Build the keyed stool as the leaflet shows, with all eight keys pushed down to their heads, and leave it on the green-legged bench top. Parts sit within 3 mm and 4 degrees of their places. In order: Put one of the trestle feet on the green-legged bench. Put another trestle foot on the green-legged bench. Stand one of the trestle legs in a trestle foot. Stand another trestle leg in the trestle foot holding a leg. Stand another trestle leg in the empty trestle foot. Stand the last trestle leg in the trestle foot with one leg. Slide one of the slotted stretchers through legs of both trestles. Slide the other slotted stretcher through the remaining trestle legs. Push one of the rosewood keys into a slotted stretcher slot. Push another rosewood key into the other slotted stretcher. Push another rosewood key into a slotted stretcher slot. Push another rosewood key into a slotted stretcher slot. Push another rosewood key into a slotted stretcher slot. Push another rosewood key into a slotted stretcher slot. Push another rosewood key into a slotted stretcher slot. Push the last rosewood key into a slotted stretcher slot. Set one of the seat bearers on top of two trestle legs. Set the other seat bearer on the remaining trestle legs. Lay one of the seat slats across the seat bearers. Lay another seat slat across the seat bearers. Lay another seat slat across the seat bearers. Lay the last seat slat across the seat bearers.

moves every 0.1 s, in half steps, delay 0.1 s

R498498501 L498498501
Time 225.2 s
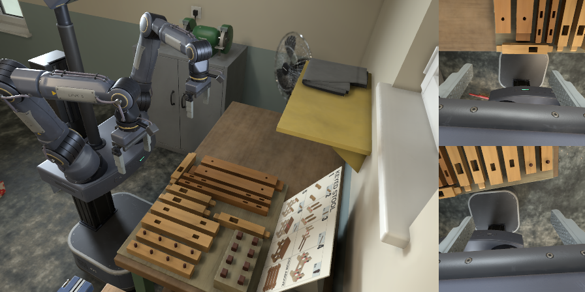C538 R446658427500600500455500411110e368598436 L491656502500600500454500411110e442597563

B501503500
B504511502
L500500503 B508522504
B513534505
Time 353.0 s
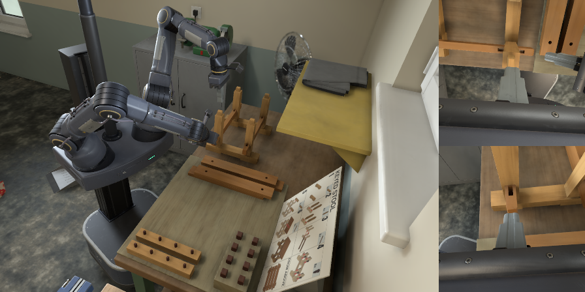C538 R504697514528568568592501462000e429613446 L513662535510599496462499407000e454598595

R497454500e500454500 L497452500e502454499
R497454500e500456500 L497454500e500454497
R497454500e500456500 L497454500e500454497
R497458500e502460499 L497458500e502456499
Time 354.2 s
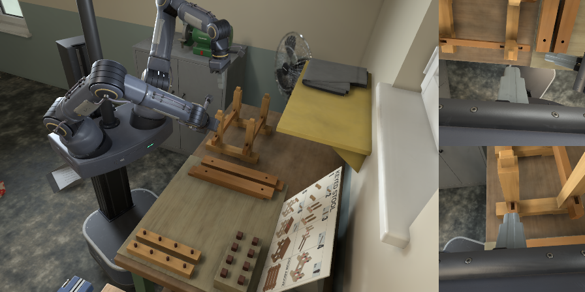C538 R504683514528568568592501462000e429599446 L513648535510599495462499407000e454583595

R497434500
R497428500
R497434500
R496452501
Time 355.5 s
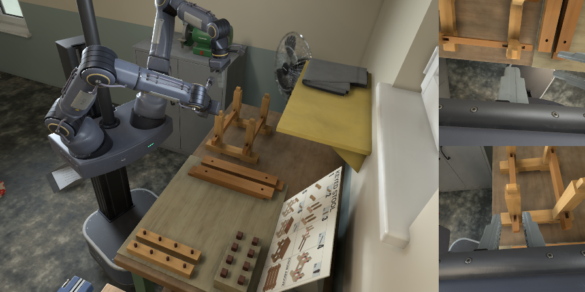C538 R505666517526568569593501464030e424591450 L513648539510599496465500406000e453583596

B502506548
R496498501 B503507558
B504508566
B504509572
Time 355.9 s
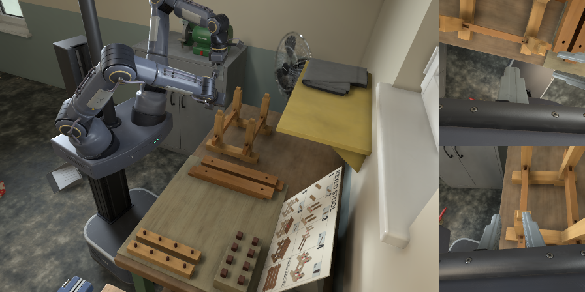C538 R508666537514568572598501481030e440591457 L512648560510599497481499402000e443583607

B504510578
B504511581
B504511583
B504511585
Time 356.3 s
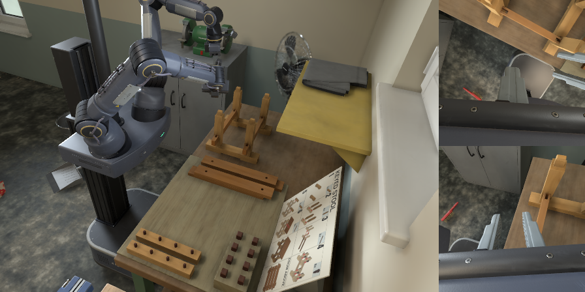C538 R507666561499568573600501500030e454591467 L506648584511599500501499400000e431583615

B504510583
B505510580
B504509573
B504509569
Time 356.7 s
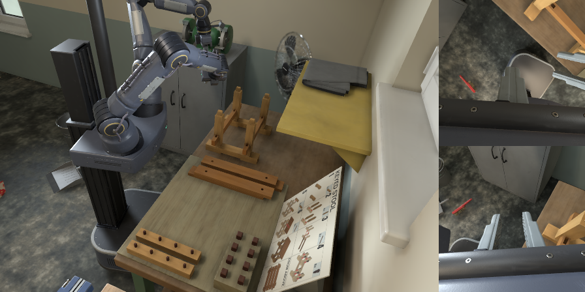C538 R499666587482568571597501524030e469591484 L494648610510599502524499403000e413583623

B503507560
B503506553
B502505541
B502504531
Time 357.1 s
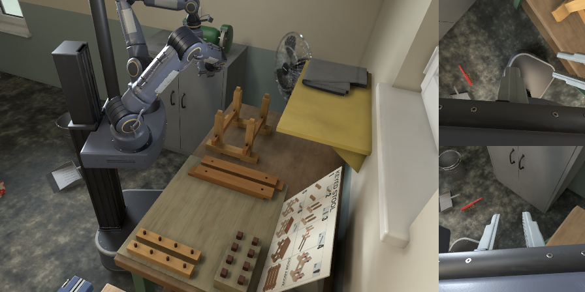C538 R490666606470568567591501540030e480591502 L480648627510599504541499409000e396583626

B501503520
hold
hold
hold
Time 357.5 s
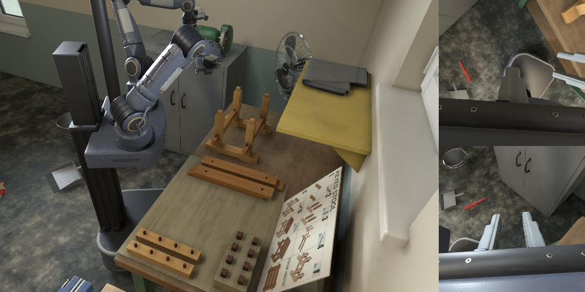C538 R487666610468568566590501544030e481591505 L477648631510599504544499410000e393583626

hold
hold
R499498493 L495498497500502500540
R507500467 L476502489501510494540
R516500436 L456504484498522488540
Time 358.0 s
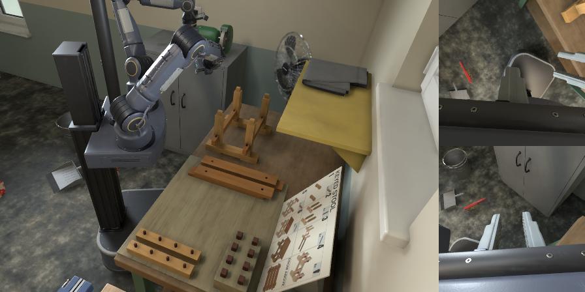C538 R488666607468568566590501544030e481591503 L476649630511599504541499409000e391584627

R522502406 L446506484498528484540
R528502391 L454506488499532483540
R533504379 L471508495499534483540
R532504380 L487508503499534483540
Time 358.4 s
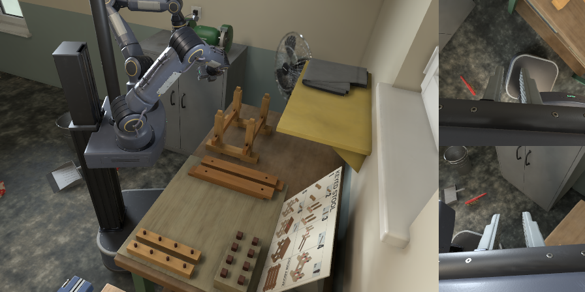C538 R493666590468568566590501543030e481589492 L468650628522598500523495403030e378593632

R530504381500500500500 L500506510498534484540e471548531
R532504380 L506504513499534483540e479550535
R532506383 L502500516499532483540
R532508380e475494446 L496496514498532481529
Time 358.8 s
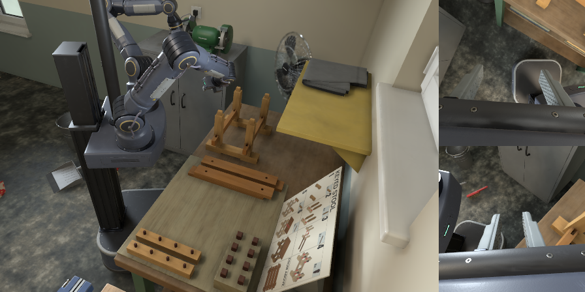C538 R501668562468568566590500543030e477587472 L468651631534594491495492400095e370606639

R533510384 L483490511498532481500
R533510384 L473486508499534483500
R534514386 L464482506499532483500
R536516384 L457478501499532483500
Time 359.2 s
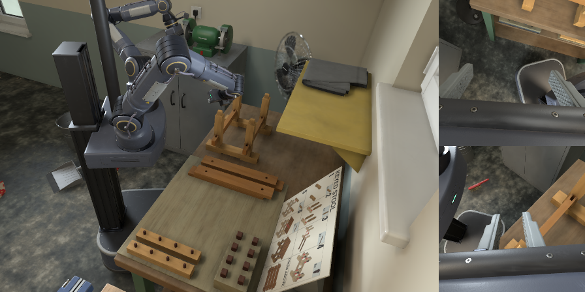C538 R507670539468568566590500543030e473587462 L463649633542589481471493405110e364620643

R534518383499502498500 L450474502498534484500
R534516383 L450474502498534484500
R536516384 L450474502498534484500e480570511
R536518384498502501500 L452476500499532483500e492564512
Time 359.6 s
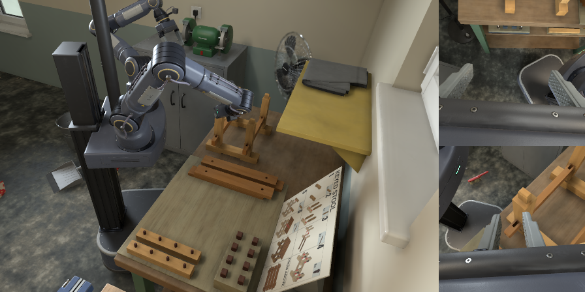C538 R514673518469568566591500542030e471589456 L455645634546584470451496413110e359630645

R533522384497504500500 L459480500499526486500e496548508
R529524382497508500500 L467484501498520491500e489522496
R522524383494512499500 L482490499499512496500e491502492
R516526379493516501500
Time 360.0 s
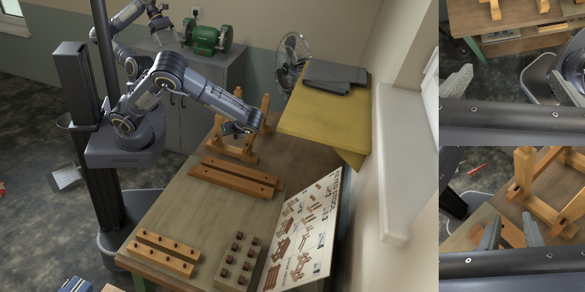C538 R521678492473570566593501537030e472593448 L447641634547579461436500423110e357640645

R512528380490520500500
R507530384490524500500
R503532382489526499500
R503532382489526499500
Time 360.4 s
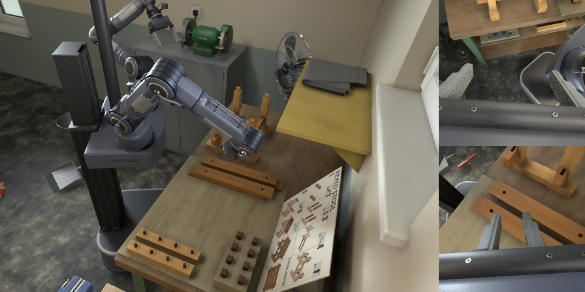C538 R523683471482573566597503524030e470596444 L447641634547579461436500423110e357640645

R503532379487526500500
R504532384489526499500
R504532384489528499500e501522476
R503532379489528499500
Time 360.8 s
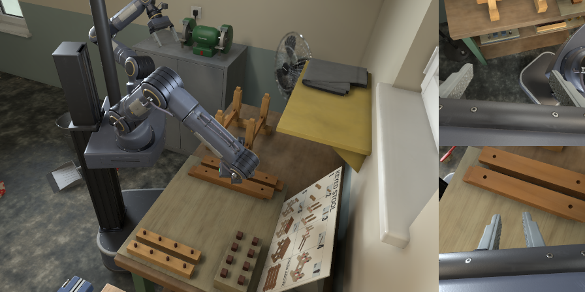C538 R524691443496579561600503502030e469600437 L447641634547579461436500423110e357640645

R503530382487526500500
R503530382487526500500
R503530382489526499500
R502532381489528499500
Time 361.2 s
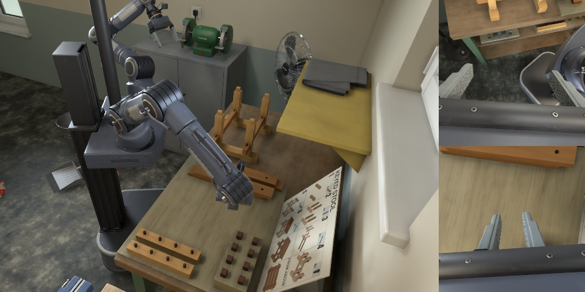C538 R525696422505583555599503486030e469606432 L447641634547579461436500423110e357640645

R502532381489528499500
R503530388489526499500
R502526403490522500500
R501520425493516501500
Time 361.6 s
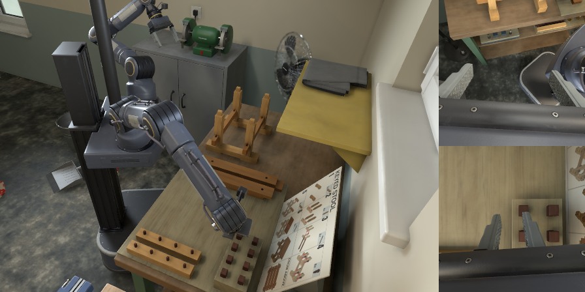C538 R525703397515587547594501467030e470617424 L447641634547579461436500423110e357640645

R502510460496508498500
hold
hold
hold
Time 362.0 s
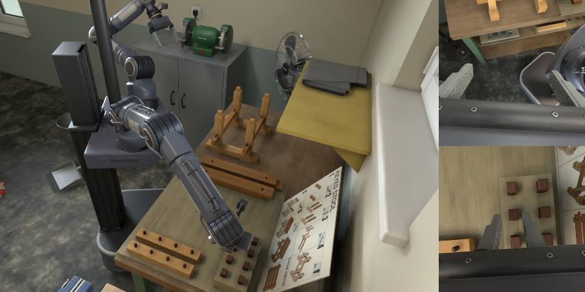C538 R525705390518588544593500462030e470623421 L447641634547579461436500423110e357640645

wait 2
R500498503 L498500504
R501498504
L498500504
hold
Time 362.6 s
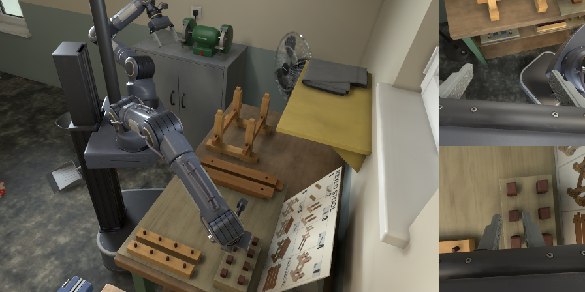C538 R526705390518588544593500462030e470623421 L447641634547579461436500423110e357640645

hold
R501508502498500501500
R505518503
R504530505
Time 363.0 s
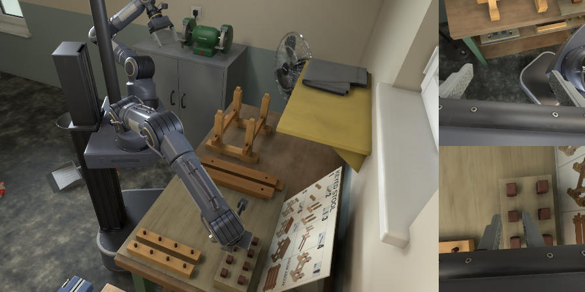C538 R526706391518588543593500462030e470623421 L447641634547579461436500423110e357640645

R501538502
R497542500
R500540500
R500524500
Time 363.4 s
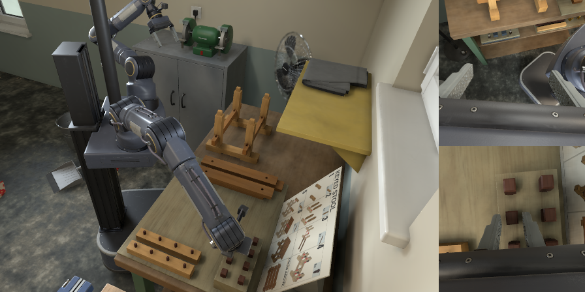C538 R526714391518588543593500462030e472627421 L447641634547579461436500423110e357640645

hold
hold
R498496501500500500470
R498498501
hold
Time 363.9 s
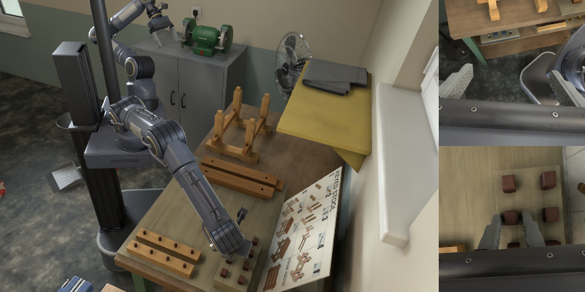C538 R526716391518588543593500462030e472629420 L447641634547579461436500423110e357640645

hold
hold
hold
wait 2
R500470500
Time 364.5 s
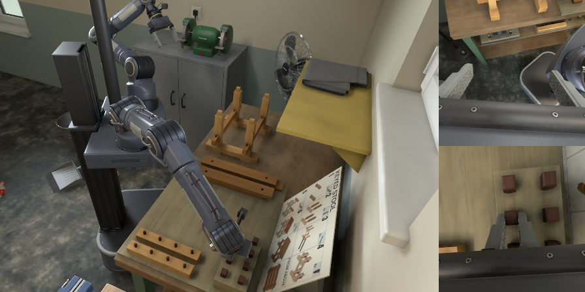C538 R526716391518588543593500462017e472629420 L447641634547579461436500423110e357640645

R498440501
R499408506
R501404517
R508422552e494426538
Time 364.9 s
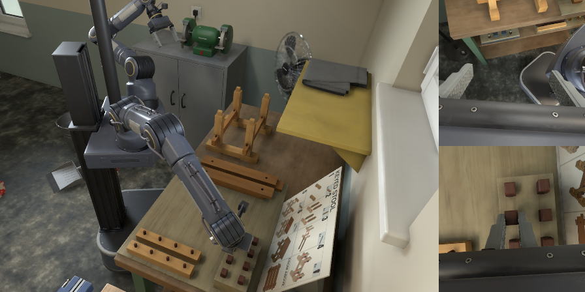C538 R526703392518588543592500462017e470620423 L447641634547579461436500423110e357640645

R512454588
R515474608
R515478608
R515480611
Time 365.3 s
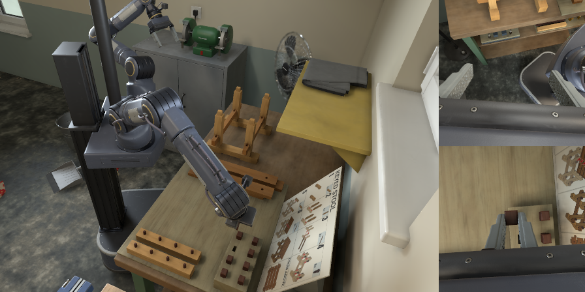C538 R529694409518588543593500462017e468604433 L447641634547579461436500423110e357640645

R515482611
R513486610
R515488611
R515490611
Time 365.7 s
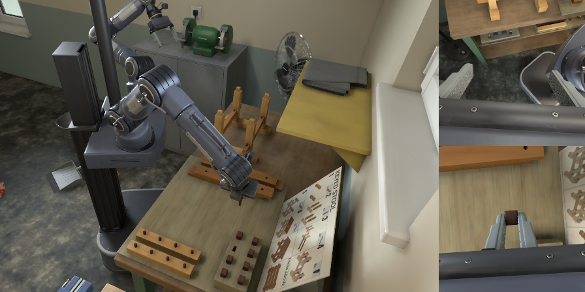C538 R532691429518589543593500462017e466597439 L447641634547579461436500423110e357640645

R514492614
R513494610
R513496610
R513496610
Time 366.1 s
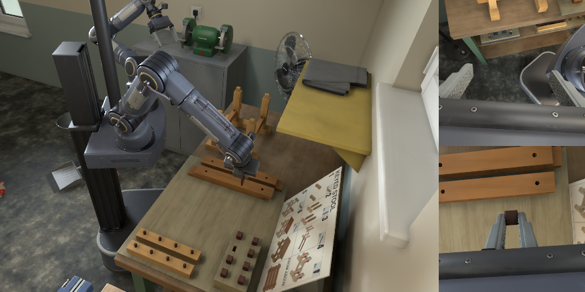C538 R536690455518589543593500462017e466590448 L447641634547579461436500423110e357640645

R513496615
R513496610
R513496612
R513498610
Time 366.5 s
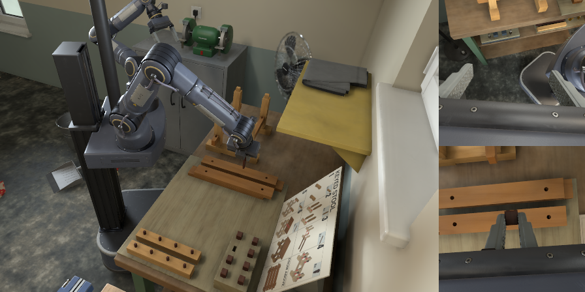C538 R539689478518589543593500462017e468588454 L447641634547579461436500423110e357640645

R515498611e525494544
R517498612e527496550
R517496604
R514498591
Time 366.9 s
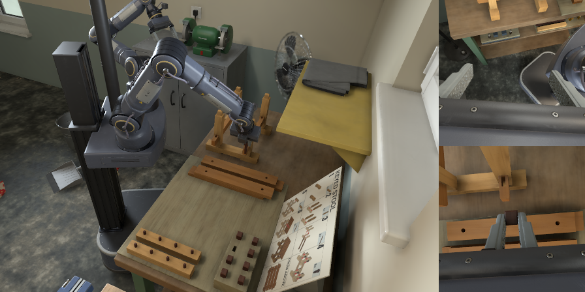C538 R542689498517589543593500462017e472587461 L447641634547579461436500423110e357640645

R511498571
R506498539
hold
hold
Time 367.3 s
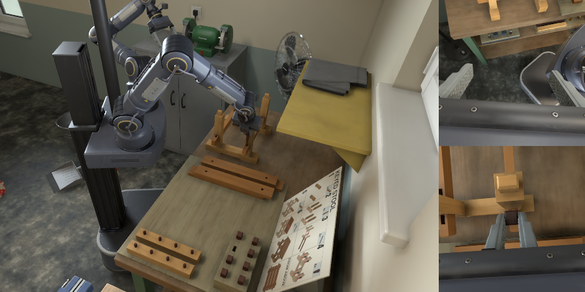C538 R544689513518589543593500462017e476588468 L447641635547579461436500423110e357640645

hold
R499500498
hold
R501504502
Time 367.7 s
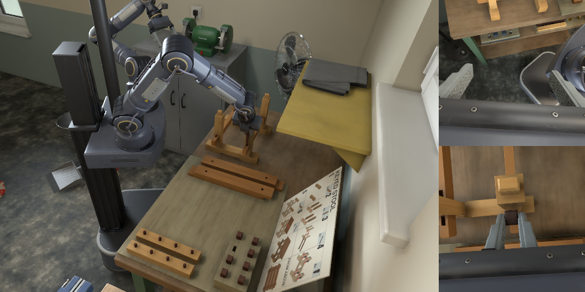C538 R544689513518588543593500462017e476588468 L447641635547579461436500423110e357640645

R504510505
R504520505
R501526502
R499530498500502500500
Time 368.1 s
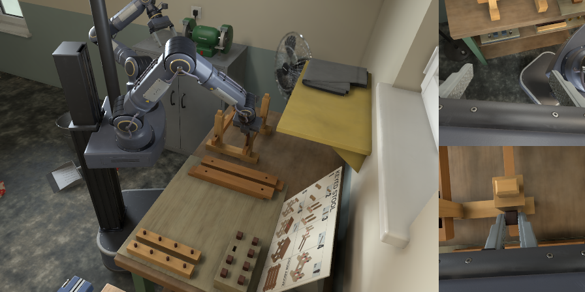C538 R545692514517589543593500462017e478589469 L447641635547579461436500423110e357640645

R499530498
R500530500
R500528500
R500526500
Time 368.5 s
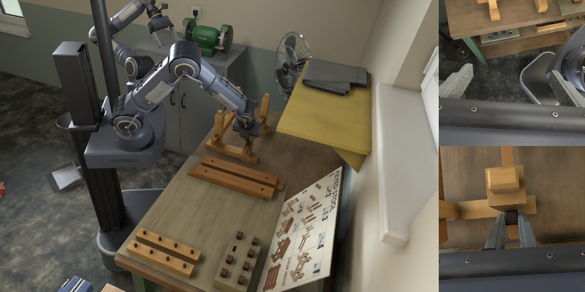C538 R545698514518589543592500462017e482592469 L447641635547579461436500423110e357640645

R497526500
R497526500
R499524498
R499514498
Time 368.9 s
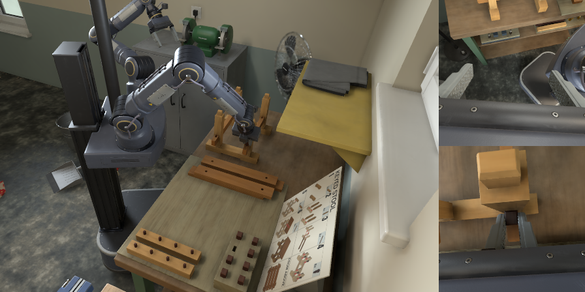C538 R545705515518589543592500462017e485596468 L447641635547579461436500423110e357640645

R499504498
hold
hold
R499504498498500501511
hold
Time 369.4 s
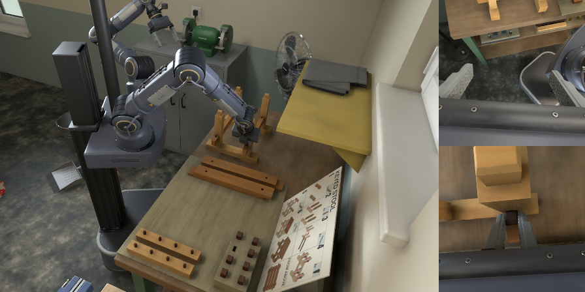C538 R545705515518588543592500461017e485596468 L447641635547579461436500423110e357640645

hold
R499504498500500500500
hold
hold
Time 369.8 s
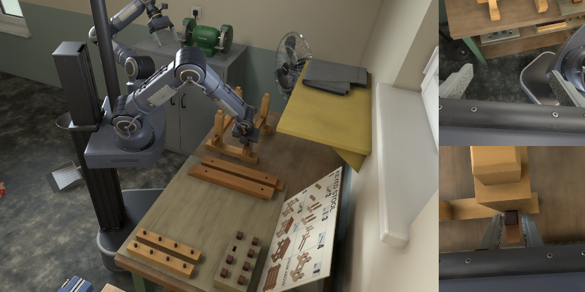C538 R545705515518589543592500462028e486596468 L447641635547579461436500423110e357640645

R496490495
R493478485
R491468479
R490466478
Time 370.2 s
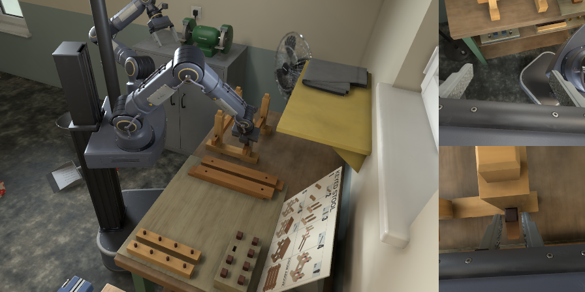C538 R545703513518589543592500461028e484595468 L447641635547579461436500423110e357640645

R493474485
hold
hold
R499500498
